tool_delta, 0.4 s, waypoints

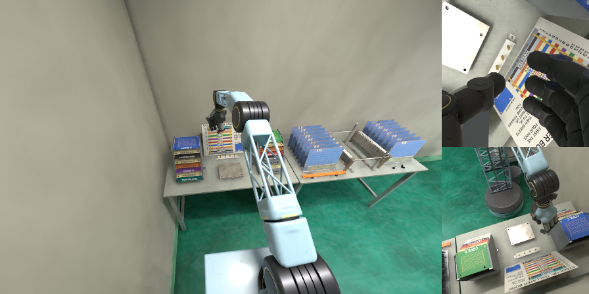R -28 730 979, -9 99 12, -56 -15 82, 22, tips 0 -24 176, 30 21 178, 0 21 178, -30 21 178. Base. Head -6 43. Camera 1120, 0 68 73, 100 0 0

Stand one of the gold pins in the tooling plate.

R446529534495494524501t500499500i500501500m500501500r500501500 E500500
